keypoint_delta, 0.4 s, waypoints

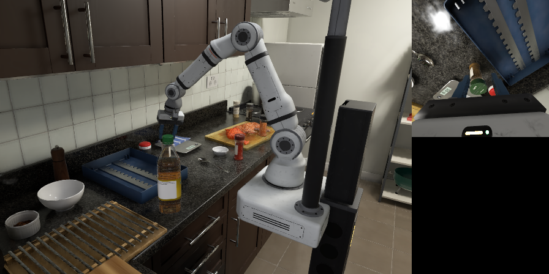R -170 434 1240, -21 97 16, -93 -14 -35, 50. Base. Camera 1498, 1 33 94, 100 -2 0

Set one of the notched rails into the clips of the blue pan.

R407524417474490530509504476 B500500500
